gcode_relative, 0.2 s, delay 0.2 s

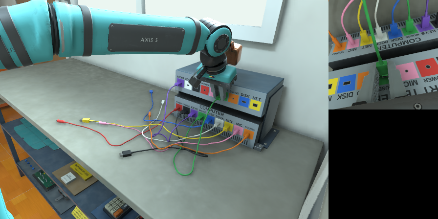R 732 -202 173, 46 0 -89, 1 100 0, 16. Base. Camera 99 -491 465, 68 57 -46, 65 -76 1

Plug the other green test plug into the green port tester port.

G91 G1 X0.9 Y0.0 Z0.6 A0.0 B0.0 C0.0 S0.0
